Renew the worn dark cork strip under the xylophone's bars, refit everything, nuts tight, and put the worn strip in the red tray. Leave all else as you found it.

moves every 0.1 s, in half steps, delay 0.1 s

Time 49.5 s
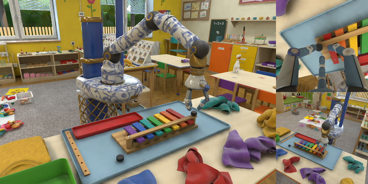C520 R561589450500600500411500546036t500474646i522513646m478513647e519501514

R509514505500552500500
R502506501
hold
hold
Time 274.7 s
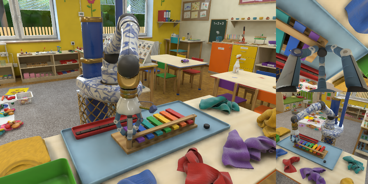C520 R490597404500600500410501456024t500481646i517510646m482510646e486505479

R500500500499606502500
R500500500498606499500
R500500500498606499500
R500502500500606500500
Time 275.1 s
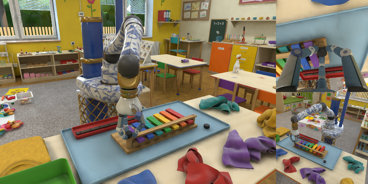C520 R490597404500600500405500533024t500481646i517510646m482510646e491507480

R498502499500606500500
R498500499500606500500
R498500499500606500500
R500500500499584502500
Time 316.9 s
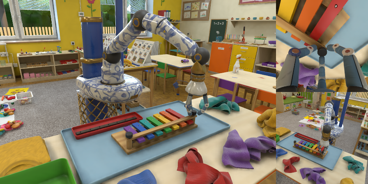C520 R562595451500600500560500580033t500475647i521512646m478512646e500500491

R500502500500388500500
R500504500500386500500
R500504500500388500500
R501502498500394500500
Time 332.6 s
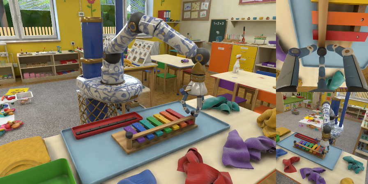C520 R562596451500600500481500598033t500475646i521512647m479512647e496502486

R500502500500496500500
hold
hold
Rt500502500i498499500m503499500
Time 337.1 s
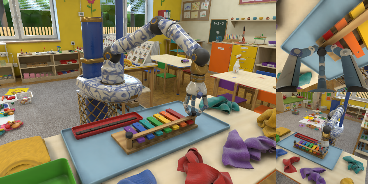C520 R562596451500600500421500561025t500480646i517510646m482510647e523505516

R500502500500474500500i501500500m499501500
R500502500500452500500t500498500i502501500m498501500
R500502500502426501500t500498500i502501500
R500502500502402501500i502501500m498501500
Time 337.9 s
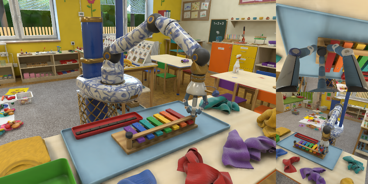C520 R562596451500600500408500462033t500476646i522512647m479512647e517502510

R499502502502388501500
R500502500501390498500
R498502499501390498500
R500502500500388500500
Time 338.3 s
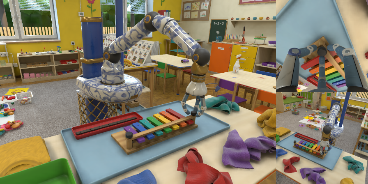C520 R562596451500600500466500406034t500475646i522513647m478513646e513500505

R500502500500388500500
R499502502502388501500
R497502501502390501500
R500502500500390500500
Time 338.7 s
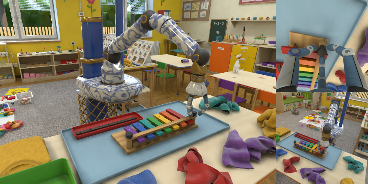C520 R562596451500600500546500411034t500475646i522513647m478513646e509499501

R500502500500388500500
R500502500502388501500
R498504499502388501500
R498504499500390500500
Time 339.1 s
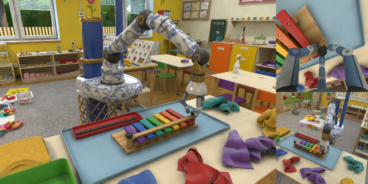C520 R562596451500600500597500474034t500475646i522513647m478513646e505499496

R500502500500390500500
R502502501500390500500
R500502500500388500500
R500502500500390500500
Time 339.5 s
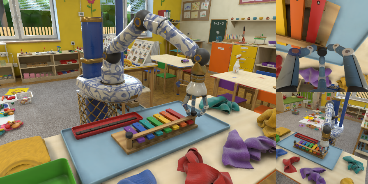C520 R562597451500600500585500553034t500475646i522513647m478513646e501500492

R500502500502390501500
R501502498502388501500
R498502499501388498500
R500502500501396498500
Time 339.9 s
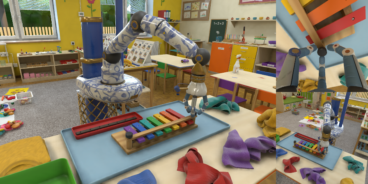C520 R562596451499600500519500598034t500475646i522513647m478513646e498502488

R500502500500434500500
R500502500500476500500
R499502502500496500500
hold
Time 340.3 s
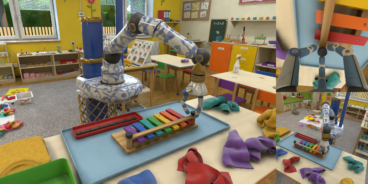C520 R562596451500600500479500598034t500475646i522513647m478513646e496503486

Rt500502500i497498500m502499500
Rt500505500i495497500m504498500
hold
Rt500505500i495497500m504498500
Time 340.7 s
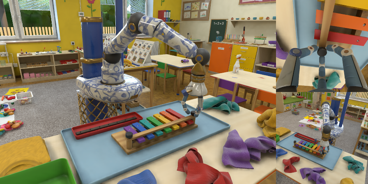C520 R562596451500600500479500598027t500479647i518511647m481511646e496503486

Ri499500500m504498500
Rt500504498i494497497m504497498
Rt500508496i488493494m510494495
Ri488493494
R500502500500508500500
R500502500500544500500
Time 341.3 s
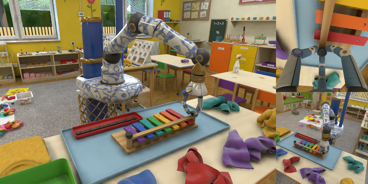C520 R562596451500600500481500598023t500481646i517509647m483510646e496503486

R500502500500584500500
R500502500500604500500m510494495
R500502500500608500500t500509496i487493493m511493494
R500502500500608500500t500510495i485492492m512492493
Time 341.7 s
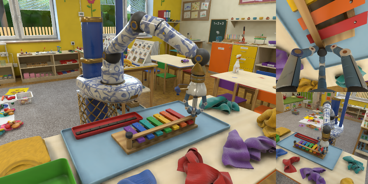C520 R562597451500600501549499587023t500481646i517509647m483510646e499501490

R499502502499606502500m513492493
R499500502499608502500
R500500500500608500500
R500500500498608499500
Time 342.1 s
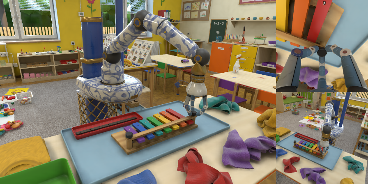C520 R562597451500600501596500526023t500481646i517509646m483510646e503500494

R499500502498608499500
R499500502500608500500
R499500502500608500500
R500500500500608500500
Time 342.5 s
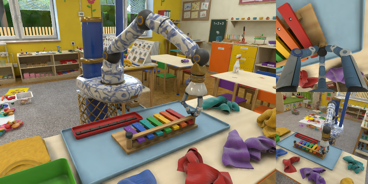C520 R562597451500600500586500449023t500481646i517509646m483510646e507499499

R500500500500608500500
R500500500500608500500
R499500502500606500500
R499500502500606500500
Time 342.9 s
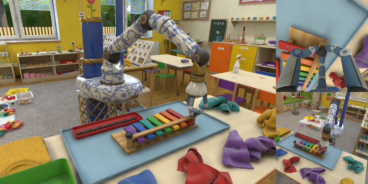C520 R562597451500600500524500403023t500481646i517509646m483510646e511499503

R500500500499608502500
R500500500499608502500
R502500501498608499500
R500500500498608499500
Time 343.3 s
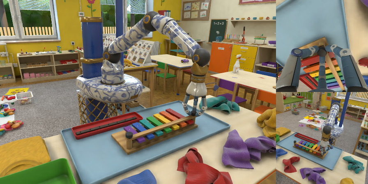C520 R562597451500600500448500415023t500481646i517509646m483511646e515501507

R500500500500608500500m512490493
R500500500500606500500i484494492e521510524
R500500500500606500500i483497492m510487493
R500500500498608499500
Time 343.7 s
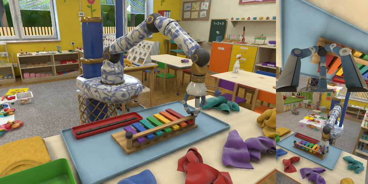C520 R562597451500600501403500478023t500482645i518506646m485514646e519503511

R500500500497610501500i481500492m509484493
R500500500499608502500i482501493m508482493
R500500500500602500500i482505494m506480493
R500502500500496500500i482506494m506478492
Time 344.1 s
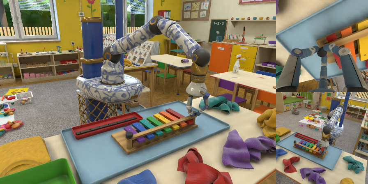C520 R562597451500600500415500553021t500482645i515503645m487517646e523506515

Rt500510496i485507495
hold
Ri489503496
Ri493497497
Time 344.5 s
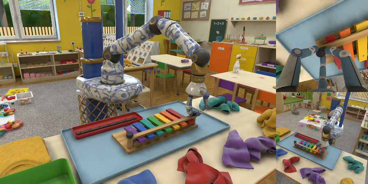C520 R562597450499600500407499535021t500480646i510511644m483513646e522505514

R500502500500500500500t500512495i495495498
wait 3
Rt500512495i496496498
R500502500500500500500
hold
Ri497496498
hold
Rt500508497i499498499m507489495
R504504502501498498500t500501500i499500500m501498500
R505502503t500499500i500501500m499500500
R503498504t500498500i501501500m498500500
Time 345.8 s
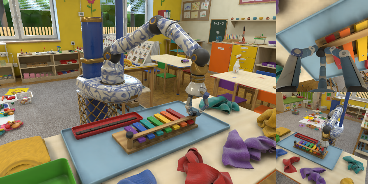C520 R562597451500600500407500536024t500479647i511511645m482515647e521505514

R501488503500494500500t500498500i502500500m498500500
R500470500500488500500t500497500i502500500m498500500
R499450502500478500500t500493500i510504500m493502500
R495428504500462500500t500488500i516506501m488505500
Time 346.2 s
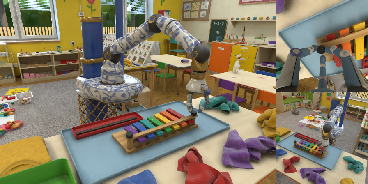C520 R562590451500600500404500527031t500475647i515512645m479515647e519501515

R480416517502450501500t500484500i519508501m485507500
R457414536502442501500t500483500i519509501m483508500
R439422552500438500500t500483500i518509501m483508500
R434436558499440502500t500483500i518509500m483509500
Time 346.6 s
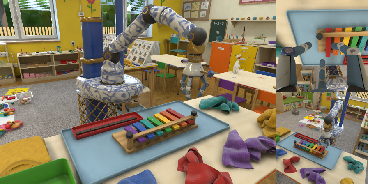C520 R554572458501600500401501486074t500455647i537522647m460523647e508487521

R439452552501448503500t500482500i517509500m484509500
R451466542501462503500t500482499i517509499m484509499
R467478530502476501500t500482499i517509499m484509499
R484490514t500484500i516509500m484509500
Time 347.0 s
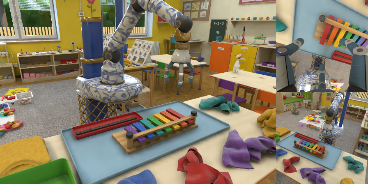C520 R544563467501600499409501458120t500432647i558533647m441534647e496476528

Rt500488501i513508500m488507500
R500502500501500503500t500492500
hold
hold
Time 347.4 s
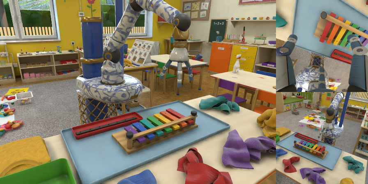C520 R543563468500600500410500457142t500419647i571541647m428541647e496476528

hold
hold
hold
hold
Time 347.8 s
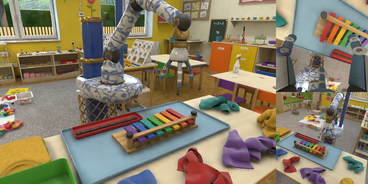C520 R543563467500600500410500457142t500418647i571541647m428541647e496476528

hold
hold
hold
hold
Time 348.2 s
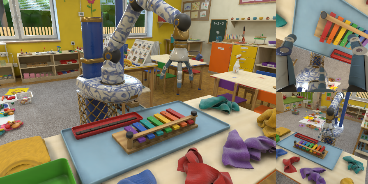C520 R543563467500600500410500457142t500418647i571541647m428541647e496476528

done
